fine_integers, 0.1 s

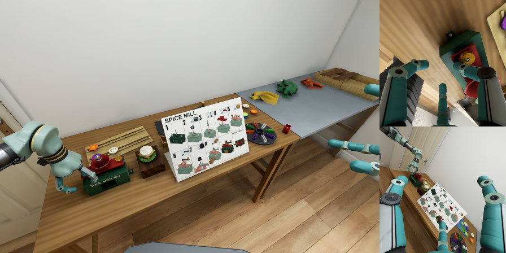R 361 -292 462, 44 90 -7, 90 -43 9, 142, tips 0 -82 147, 71 41 147, -71 41 147. L 426 436 117, 5 -9 -99, 88 47 0, 58, tips 0 32 146, 34 -20 147, -34 -20 147. Base. Camera 110 4 668, 77 6 -63, 7 -100 0
36115,-29174,46205,-15703,-10858,-15549,14210,0,-8184,14667,7070,4081,14674,-7073,4082,14673,42558,43582,11714,15745,26112,-820,5768,0,3218,14557,3393,-1985,14650,-3380,-1952,14687,0,0,0

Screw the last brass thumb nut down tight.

36085,-29049,46243,-15708,-10873,-15550,14210,0,-8180,14669,7068,4079,14675,-7068,4079,14675,42357,44631,11625,15630,26181,-809,6311,0,4118,14657,3372,-1984,14653,-3430,-1960,14676,1,-5,0
